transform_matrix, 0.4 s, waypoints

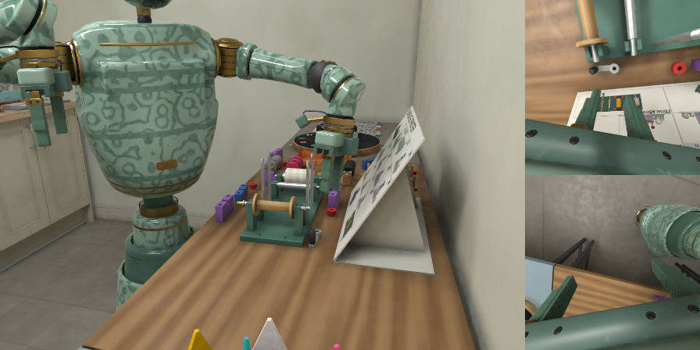R 387 -273 280, 0 0 -100, -96 29 0, 110. L 570 250 128, 1 -15 -99, -38 91 -14, 34. Base. Camera 1240 -286 424, -84 46 -30, 49 87 -3
right matrix: -0.288 -0.958 0.004 0.387 -0.958 0.288 0.003 -0.273 -0.004 -0.003 -1.000 0.280; gripper: 0.110
left matrix: -0.924 -0.383 0.010 0.570 -0.381 0.913 -0.147 0.250 0.047 -0.139 -0.989 0.128; gripper: 0.034
base: 0.000 0.000 0.000

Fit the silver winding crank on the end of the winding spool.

left matrix: -0.699 -0.712 -0.069 0.557 -0.708 0.702 -0.073 0.231 0.100 -0.002 -0.995 0.077
